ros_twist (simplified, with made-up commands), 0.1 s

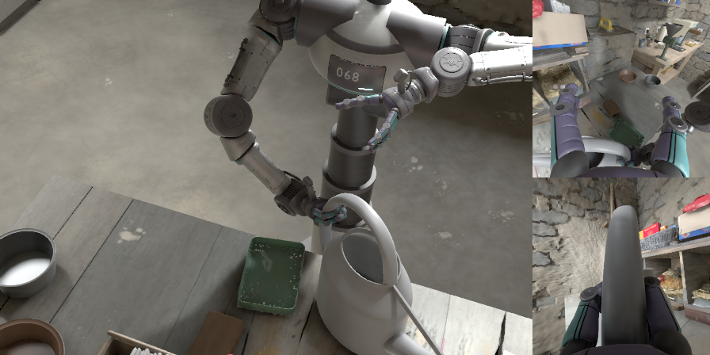R 332 50 956, 50 71 49, 82 -58 0, 0, tips 0 4 89, 8 -12 68, -8 -14 65. L 348 54 1208, 69 -66 -29, -69 -73 3, 83, tips 0 50 96, 8 -49 97, -8 -49 97. Camera 1105 168 1889, -64 -22 -73, -35 94 2

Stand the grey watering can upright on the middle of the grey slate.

right_twist: {linear: {x: -0.008, y: 0.006, z: -0.020}, angular: {x: 0.00, y: 0.00, z: 0.00}}
right_gripper: {position: 0.000}
right_thumb: {thumb_x: 0.000, thumb_y: 0.000, thumb_z: 0.000}
right_index: {index_x: 0.000, index_y: 0.000, index_z: 0.000}
right_middle: {middle_x: 0.000, middle_y: 0.000, middle_z: 0.000}
left_twist: {linear: {x: 0.000, y: 0.000, z: 0.000}, angular: {x: 0.00, y: 0.00, z: 0.00}}
left_gripper: {position: 0.083}
left_thumb: {thumb_x: 0.000, thumb_y: 0.000, thumb_z: 0.000}
left_index: {index_x: 0.000, index_y: 0.000, index_z: 0.000}
left_middle: {middle_x: 0.000, middle_y: 0.000, middle_z: 0.000}
